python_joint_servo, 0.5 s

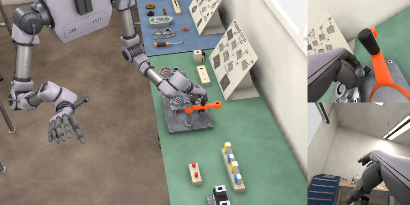R joints 2 25 129 146 50 -109, 569 -331 464, 88 -15 -44, 32 -50 80, 96, tips 15 -12 123, 26 105 124, 5 106 125, -16 106 122, -40 102 103. L joints -1 1 83 -36 -77 86, 405 382 81, 0 0 -100, -19 -98 0, 21, tips 14 -28 124, 22 -65 125, 5 -63 125, -11 -40 60, -27 -38 55. Torso joints 681. Base. Camera 1423 -563 1333, -63 41 -66, 60 80 -7
right.servo_j([0.036, 0.441, 2.250, 2.553, 0.872, -1.899])
right.gripper.move(0.096)
right.move_thumb(0.015, -0.012, 0.123)
right.move_index(0.026, 0.105, 0.124)
right.move_middle(0.005, 0.106, 0.125)
right.move_ring(-0.016, 0.106, 0.122)
right.move_little(-0.040, 0.102, 0.103)
left.servo_j([-0.017, 0.023, 1.454, -0.629, -1.351, 1.498])
left.gripper.move(0.021)
left.move_thumb(0.014, -0.028, 0.124)
left.move_index(0.022, -0.065, 0.125)
left.move_middle(0.005, -0.063, 0.125)
left.move_ring(-0.011, -0.040, 0.060)
left.move_little(-0.027, -0.038, 0.055)
torso.move(0.681)
base.move(0.000, 0.000, 0.000)

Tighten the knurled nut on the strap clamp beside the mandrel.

right.servo_j([0.036, 0.440, 2.250, 2.552, 0.872, -1.899])
left.servo_j([-0.213, 0.200, 1.675, -0.162, -0.906, 0.618])
left.gripper.move(0.006)
left.move_thumb(0.018, -0.059, 0.112)
left.move_index(0.021, -0.048, 0.119)
left.move_middle(0.005, -0.050, 0.119)
left.move_ring(-0.011, -0.041, 0.057)
left.move_little(-0.027, -0.039, 0.052)
